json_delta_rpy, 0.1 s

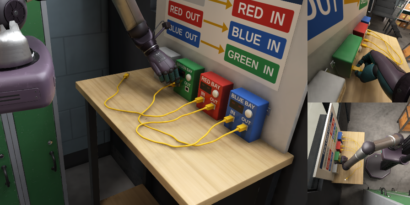R 603 221 933, 42 5 -91, 12 -99 0, 1, tips 13 37 123, 17 61 125, 7 45 63, -10 43 56, -22 42 50. Base. Camera 90 -689 1413, 38 79 -48, 91 -41 5

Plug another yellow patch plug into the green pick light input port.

{"arm": {"position": {"x": 0.2, "y": 0.5, "z": 0.6}, "grip": 0.00, "thumb": {"thumb_x": -1.3, "thumb_y": -12.0, "thumb_z": 4.5}, "index": {"index_x": -1.2, "index_y": 13.0, "index_z": 5.2}}, "base": {"forward": -0.4, "left": -0.3, "turn_left": 0.0}}
